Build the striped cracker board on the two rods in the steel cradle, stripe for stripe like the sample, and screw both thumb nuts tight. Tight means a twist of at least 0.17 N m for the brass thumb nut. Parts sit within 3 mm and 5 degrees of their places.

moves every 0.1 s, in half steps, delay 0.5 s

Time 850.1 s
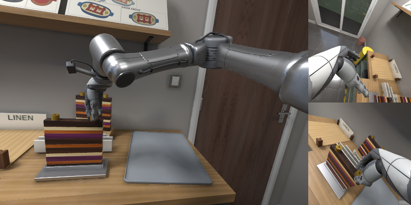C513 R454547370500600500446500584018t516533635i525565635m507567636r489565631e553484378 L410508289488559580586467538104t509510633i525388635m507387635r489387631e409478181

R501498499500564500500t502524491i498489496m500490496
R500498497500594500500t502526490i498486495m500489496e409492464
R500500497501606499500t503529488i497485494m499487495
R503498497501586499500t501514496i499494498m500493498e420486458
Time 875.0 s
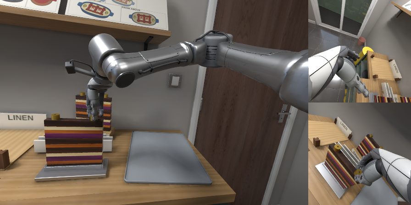C513 R455547370500600501453499588015t516537633i525568635m506568635r489565632e550483376 L410508289488559580586467538104t509510633i525388635m507387635r489387631e409478181

Rt502529487i497487495m499487495
R507498501t502529488
Rt502529488
R503498500t502529487
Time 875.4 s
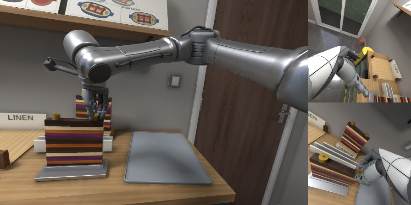C513 R454547370500600500511500599013t516537633i525563634m507569635r489562632e535482370 L410508289488559580586466538104t509510633i525388635m507387635r489387631e409478181

Rt502529487
Rt502529487
Rt502529488
Rt501524491i498489496m500489496
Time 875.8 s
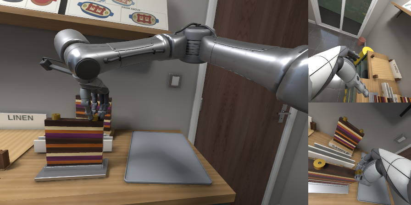C513 R454547370500600500515500599013t516537633i525563635m506569635r489562632e535481370 L410508289488559580586467538104t509510633i525388635m507387635r489387631e409478181

Rt500509498i499496499m500496499
Rt500499500i500501500m500501500
Rr500501500
Ri500501500m500501500r500502500
Rt500500499i500501500m500501500
Rt500499500i500502500m500503500r500503500
Rt499493500i499508500m500506500r500508500
